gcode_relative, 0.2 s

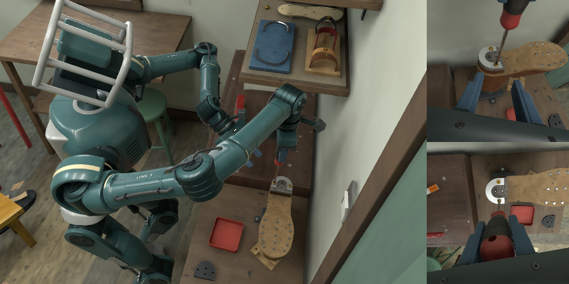R 551 -55 364, 4 0 -100, -1 -100 0, 33. L 479 -11 281, 67 -47 -57, -56 -83 1, 41. Base. Camera 367 -731 1186, -1 65 -76, 100 2 0

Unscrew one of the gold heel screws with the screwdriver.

T1 G91 G1 X-0.4 Y0.2 Z0.1 A0.2 B-0.1 C25.7 S0.0
